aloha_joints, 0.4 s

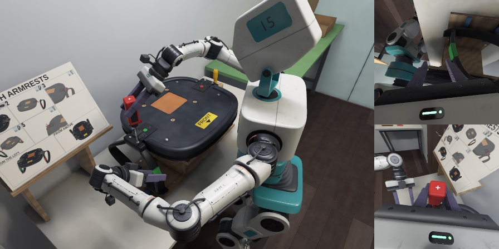R joints 112 4 -79 78 81 -65 37, 548 175 472, 54 53 -65, 70 -71 0, 42. L joints 87 61 -89 78 137 -97 103, 419 263 242, -35 -66 -66, 93 -22 -28, 60. Torso joints 329. Base. Camera 86 816 1057, 25 -71 -66, -95 -31 -3
[1.511, 1.061, -1.549, 1.355, 2.386, -1.695, 1.791, 0.47, 1.949, 0.061, -1.379, 1.361, 1.408, -1.133, 0.653, 0.33, 0.329, 0.000, 0.000, 0.000]

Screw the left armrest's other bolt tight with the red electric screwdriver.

[1.511, 1.057, -1.550, 1.348, 2.386, -1.698, 1.791, 0.47, 1.936, 0.057, -1.389, 1.360, 1.407, -1.131, 0.654, 0.25, 0.329, 0.000, 0.000, 0.000]
